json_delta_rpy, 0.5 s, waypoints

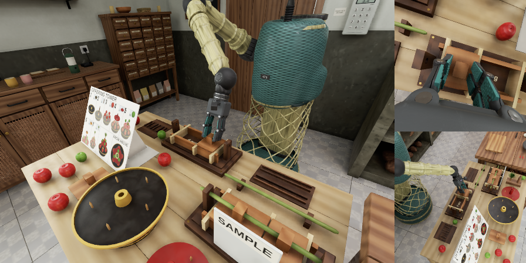R 771 127 114, 39 6 -92, 17 -99 0, 44. Base. Camera 1211 587 540, -52 -66 -54, -76 64 -5

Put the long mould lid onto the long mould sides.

{"arm": {"position": {"x": -0.3, "y": -0.6, "z": 64.5}, "rotation": {"roll": 0.0, "pitch": -0.1, "yaw": 0.0}}, "base": {"forward": 0.1, "left": 0.0, "turn_left": 0.0}}
